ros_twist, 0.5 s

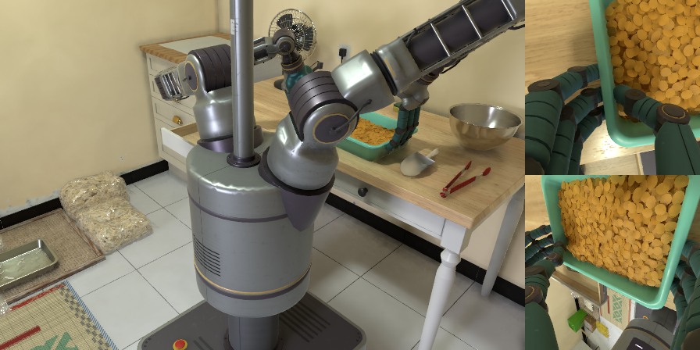R 645 40 909, 4 60 -80, -2 -80 -60, 202, tips 0 -118 231, 37 121 232, 0 120 232, -37 119 232. L 636 340 832, 42 -10 -90, -19 -98 2, 0, tips 0 15 230, 37 -26 238, 0 -10 235, -37 -3 233. Camera -660 -755 1491, 59 64 -49, 74 -68 0

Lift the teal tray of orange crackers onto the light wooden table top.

right_twist: {linear: {x: 0.000, y: 0.000, z: 0.000}, angular: {x: 0.00, y: 0.00, z: 0.00}}
right_gripper: {position: 0.194}
right_thumb: {thumb_x: 0.000, thumb_y: 0.000, thumb_z: 0.000}
right_index: {index_x: 0.000, index_y: 0.000, index_z: 0.000}
right_middle: {middle_x: 0.000, middle_y: 0.000, middle_z: 0.000}
right_ring: {ring_x: 0.000, ring_y: 0.000, ring_z: 0.000}
left_twist: {linear: {x: 0.000, y: 0.000, z: 0.000}, angular: {x: 0.00, y: 0.00, z: 0.00}}
left_gripper: {position: 0.000}
left_thumb: {thumb_x: 0.000, thumb_y: 0.000, thumb_z: 0.000}
left_index: {index_x: 0.000, index_y: 0.000, index_z: 0.000}
left_middle: {middle_x: 0.000, middle_y: 0.000, middle_z: 0.000}
left_ring: {ring_x: 0.000, ring_y: 0.000, ring_z: 0.000}
